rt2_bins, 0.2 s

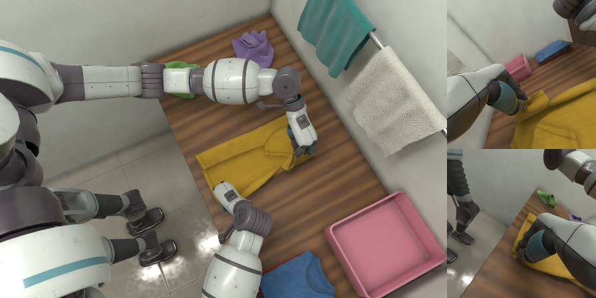R 415 -116 23, -1 1 -100, -6 100 1, 0, tips 20 49 154, 30 61 154, 6 63 154. L 711 -81 120, 2 -24 -97, -9 97 -24, 0, tips 22 -47 154, 31 -64 156, 5 -58 153. Base. Camera 328 -289 1148, 14 30 -94, 90 -43 0

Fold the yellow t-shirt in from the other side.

0 126 132 135 117 126 126 255 128 128 128 128 128 128 128 128 128 128 137 127 124 127 128 255 128 128 128 128 128 128 128 128 128 128 128 128
